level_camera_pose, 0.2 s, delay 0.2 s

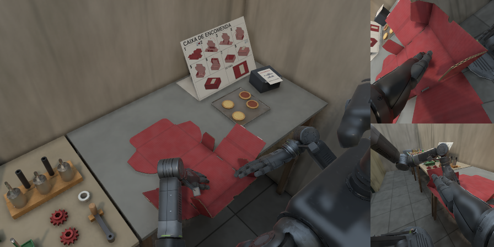R 273 882 576, -20 74 -64, -98 -21 7, 30, tips 56 104 74, 27 143 97, 4 153 102, -17 145 97, -40 123 85. L 6 985 604, -16 98 -13, -70 -21 -69, 29, tips 55 -104 74, 27 -143 96, 5 -153 102, -17 -145 97, -40 -123 85. Base. Camera 1838, 0 71 71, 100 0 0
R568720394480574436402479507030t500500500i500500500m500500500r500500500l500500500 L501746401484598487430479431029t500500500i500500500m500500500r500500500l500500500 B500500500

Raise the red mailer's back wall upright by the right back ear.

R558718417480574436402479507029i500500501m500501499r500500499 L501749400481597482430474433015i500500501m506515513r500501501
